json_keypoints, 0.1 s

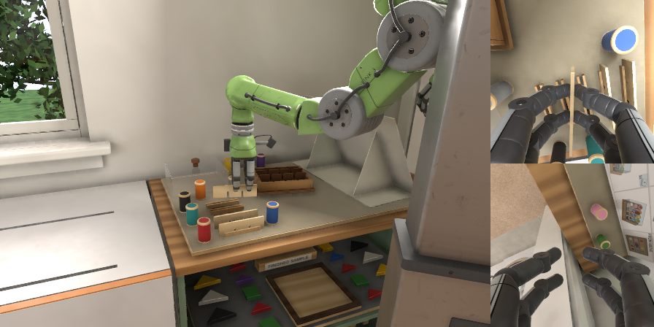R 709 -53 250, 22 20 -96, -27 95 14, 24, tips 18 -20 147, 18 20 147, -18 20 147, -18 -20 147. L 256 481 98, 0 0 -100, -92 -38 0, 0, tips 19 6 146, 18 -7 146, -18 -7 146, -18 7 146. Base. Camera -588 233 494, 90 26 -35, 28 -96 1
{"right": {"points": [682.9, -76.4, 365.0, 714.8, -73.5, 247.3, 703.2, -32.0, 253.3], "thumb": [18.4, -19.8, 146.7], "index": [18.4, 19.7, 146.5], "middle": [-18.4, 19.7, 146.5], "ring": [-18.4, -19.7, 146.5]}, "left": {"points": [256.3, 480.9, 217.8, 246.6, 477.2, 97.9, 265.0, 484.9, 97.8], "thumb": [18.5, 6.4, 145.9], "index": [18.4, -7.2, 146.0], "middle": [-18.4, -7.1, 146.3], "ring": [-18.4, 6.5, 146.1]}, "base": [0.0, 0.0, 0.000]}

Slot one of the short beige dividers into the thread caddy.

{"right": {"points": [682.9, -76.3, 365.1, 714.8, -73.2, 247.4, 703.3, -31.8, 253.4], "thumb": [18.4, -20.3, 146.1], "index": [18.4, 20.0, 146.6], "middle": [-18.4, 20.0, 146.6], "ring": [-18.4, -20.0, 146.6]}, "left": {"points": [274.5, 480.3, 231.0, 264.4, 477.1, 111.0, 283.9, 481.6, 111.0], "thumb": [18.5, -14.1, 134.0], "index": [18.4, 21.6, 127.2], "middle": [-18.4, 24.5, 126.5], "ring": [-18.4, -22.0, 127.6]}, "base": [0.2, 0.1, 0.000]}
